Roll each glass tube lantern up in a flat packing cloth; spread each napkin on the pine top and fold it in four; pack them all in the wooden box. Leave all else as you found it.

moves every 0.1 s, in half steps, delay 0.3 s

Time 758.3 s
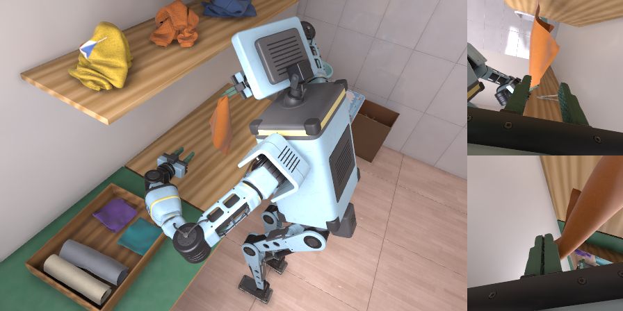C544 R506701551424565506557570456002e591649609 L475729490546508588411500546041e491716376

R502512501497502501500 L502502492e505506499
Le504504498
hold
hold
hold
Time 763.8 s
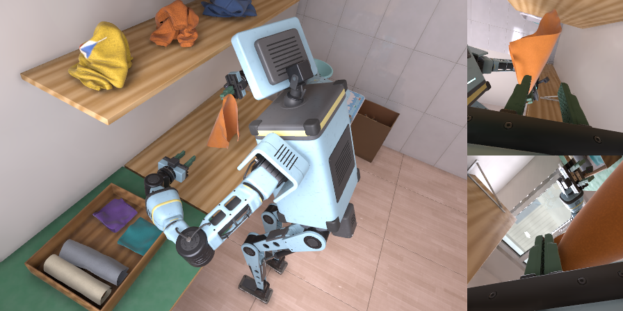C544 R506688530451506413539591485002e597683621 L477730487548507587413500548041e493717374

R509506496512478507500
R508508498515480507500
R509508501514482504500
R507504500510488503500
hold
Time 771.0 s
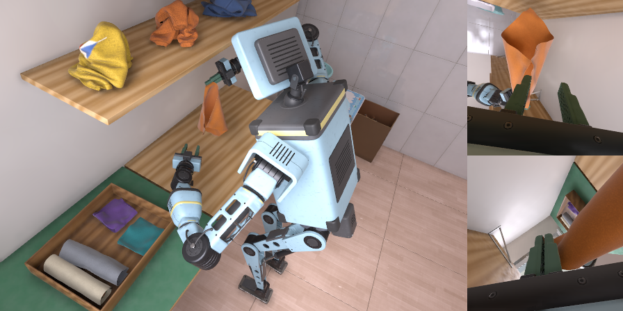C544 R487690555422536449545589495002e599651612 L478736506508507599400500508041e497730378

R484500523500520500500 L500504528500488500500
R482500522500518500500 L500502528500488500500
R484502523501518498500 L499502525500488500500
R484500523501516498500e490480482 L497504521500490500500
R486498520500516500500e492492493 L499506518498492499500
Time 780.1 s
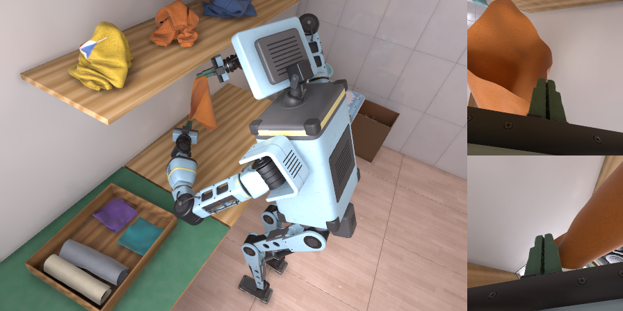C544 R477690570410539481542588479002e593636601 L470743556508503600400500508002e484742426

R507520497499478502500 L488488474493510500500
R507522497499478502500 L487486471492512502500
R507522497499478502500 L487486471492512502500
R507524497499476502500 L486486473493512500500
R507522497499476502500 L486486473493512500500
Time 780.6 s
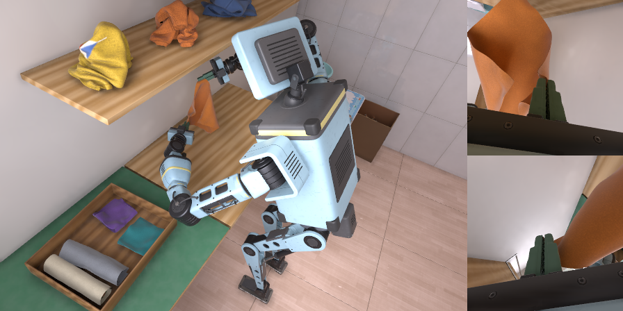C544 R478695569414538466544589486002e594646608 L467740550515509598401500516002e481737422

R508522498499476502500 L487486471492512502500
R509522496499478502500 L487488471493512503500
R507520497499480502500e495552516 L488488474495510501500
R505516499499482502500 L489490479495508501500
R504514500500486500500 L492492486496506500500
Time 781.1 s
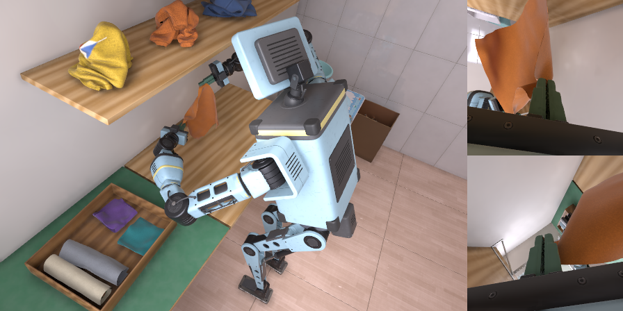C544 R480702568424536446545589496002e594662616 L463736542527517595404499528002e477731417

R503508499500492500500 L496494491497506501500
hold
hold
hold
hold
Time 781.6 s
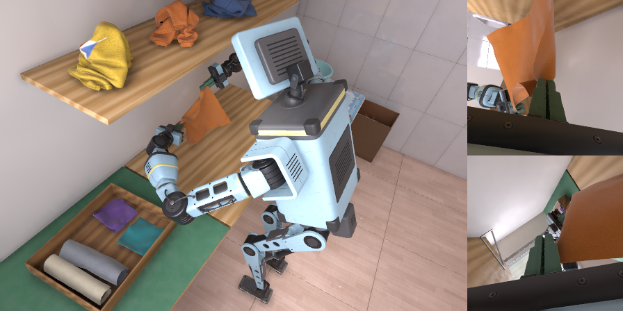C544 R481705568429536439545589501002e593669618 L462734538532521592406500533002e476728416

hold
hold
L502502501
hold
hold
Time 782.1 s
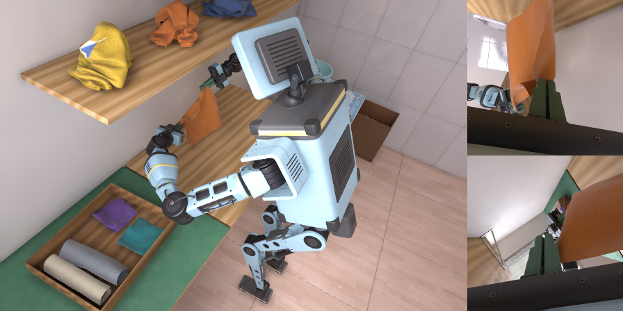C544 R481705568429536439545589501002e593669618 L462735538532521592406500533002e476728416

hold
hold
hold
hold
hold
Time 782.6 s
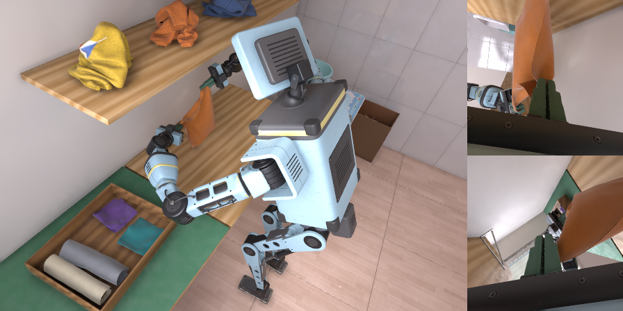C544 R481705568429536439545589501002e593669618 L462735538532521592406500533002e476729417

Re503524507
Re504538509
Re504538509
Re505532508
Re503534507 Le497494498
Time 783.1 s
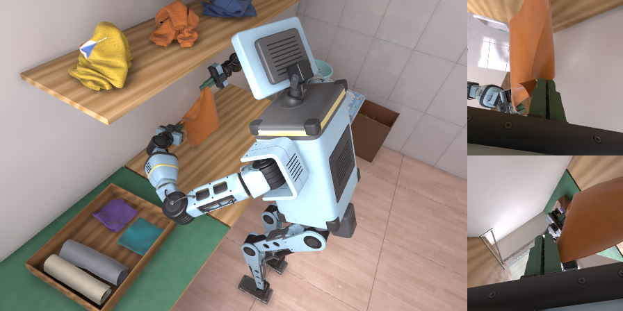C544 R481704567429536439545589501002e594671618 L462735538532521592406500533002e476728417

Re500540504
Re502538504
Re501540503
R500498500e503540502
Re502544501
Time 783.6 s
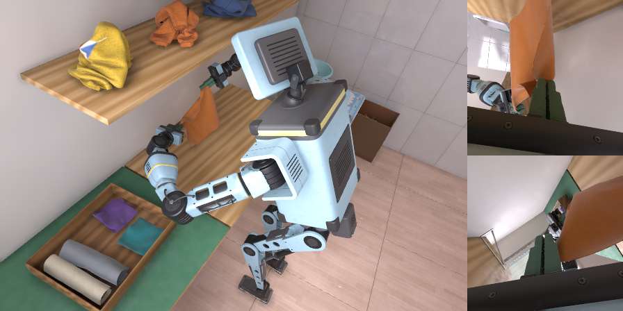C544 R481705568430536439545589501002e594681620 L462735538532521592406500533002e475728416

Re498544499
Re495546497
R500498500e496548495
Re492546493
Re492550490
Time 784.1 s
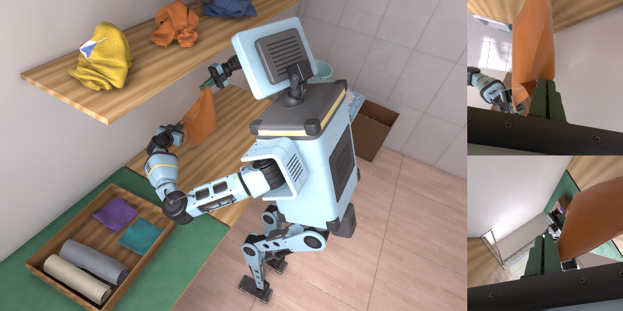C544 R481705568429536439545589500002e594692620 L462735538532521592406500533002e475728416

Re491552488
hold
Re498516496
R500500500
hold
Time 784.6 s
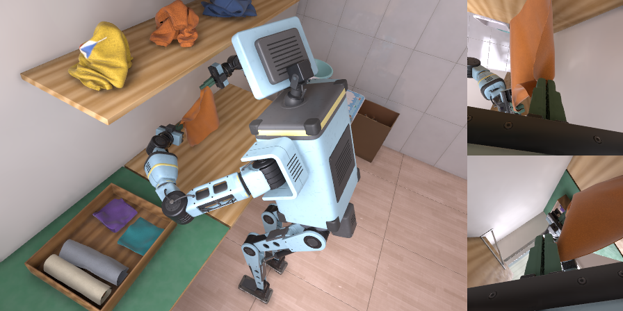C544 R481705568430536439545589500002e592705618 L462735538532521592406500533002e475728416

hold
hold
hold
hold
hold
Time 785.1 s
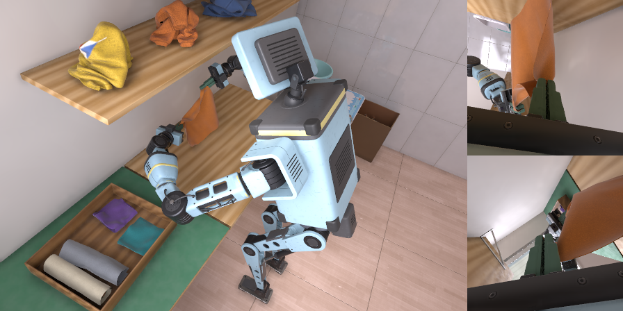C544 R481705568430536439545589500002e592707618 L462735538532521592406500533002e475728416

hold
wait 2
R499502502503500499500 L498498496497500501500
R499504502504500498500 L496494495495500501500
R496508502504502493500 L492490493492500502500
R495512504507502492500 L490488489489500503500
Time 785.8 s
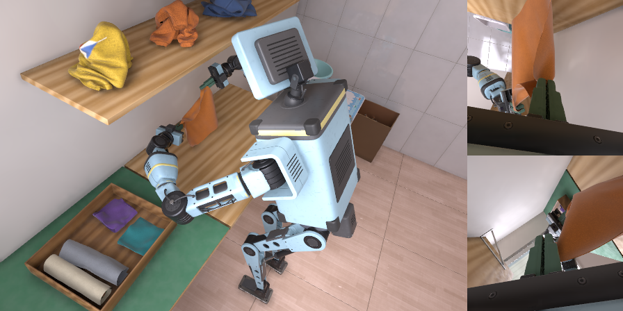C544 R481705568430536439545589501002e592707618 L462735538532521592406500533002e475728416

R495514504509502489500 L483482485485500505500
R495516504511504486500 L481478481483500506500
R492518505513504487500 L479478480480500507500
R491520507513504487500 L481478481479500508500
R494518506509506485500 L480478483480500509500
